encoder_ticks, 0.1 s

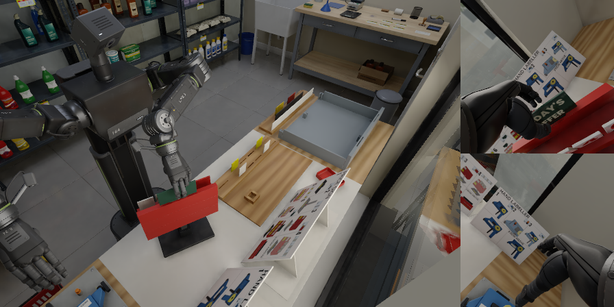R joints -19 128 19 76 125 -57 0, 551 -462 403, 0 0 -100, 100 0 0, 81, tips 13 -10 103, 18 89 104, 3 90 105, -11 90 102, -24 88 86. L joints 117 0 -104 77 86 -62 62, 558 -134 315, 3 -2 -100, -94 34 -3, 40, tips 13 -13 104, 20 -65 105, 6 -65 105, -8 -34 55, -18 -33 50. Torso joints 760. Base. Camera 970 -412 937, -43 56 -70, 78 62 2
1826,3500,2263,2911,3473,1400,2046,81,13,-10,103,18,89,104,3,90,105,-11,90,102,-24,88,86,3381,2053,867,2924,3022,1343,2757,40,13,-13,104,20,-65,105,6,-65,105,-8,-34,55,-18,-33,50,760,0,0,2048

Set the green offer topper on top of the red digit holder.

1827,3500,2263,2911,3473,1400,2046,81,13,-10,103,18,89,104,3,90,105,-11,90,102,-24,88,86,3394,2055,883,2909,3040,1325,2734,40,12,-13,104,20,-65,105,6,-66,105,-8,-34,55,-18,-33,50,760,0,0,2048
